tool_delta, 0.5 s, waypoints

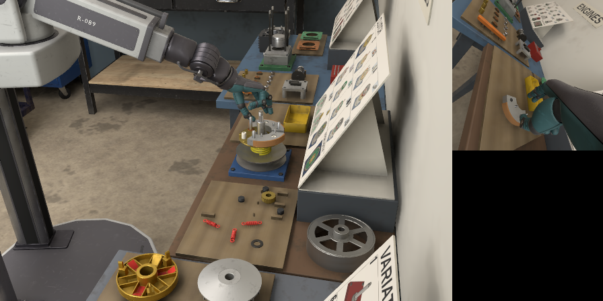R 57 602 1236, 24 95 -19, 78 -8 62, 43, tips 15 41 121, 21 99 120, 4 99 123, -9 26 81, -17 28 72. Base. Camera 660, -2 50 87, 100 4 0

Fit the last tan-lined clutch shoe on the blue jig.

R482492501492537468494t501505498i499500500m500500500r500499498l501501502 B500500500
